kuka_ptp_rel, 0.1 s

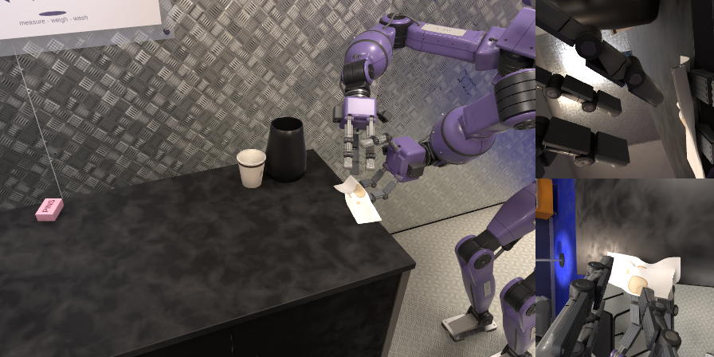R joints 92 84 -59 107 113 -39 56, 655 -106 941, 33 69 -64, -23 -60 -77, 38. L joints 135 25 -123 111 12 -105 -130, 665 -83 942, 100 0 0, 0 0 -100, 128. Torso joints 334. Camera 1194 672 1536, -30 -77 -57, -93 36 1

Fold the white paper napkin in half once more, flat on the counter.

R: PTP_REL {A1 -0.28, A2 0.45, A3 0.02, A4 0.82, A5 -0.26, A6 0.41, A7 0.39}
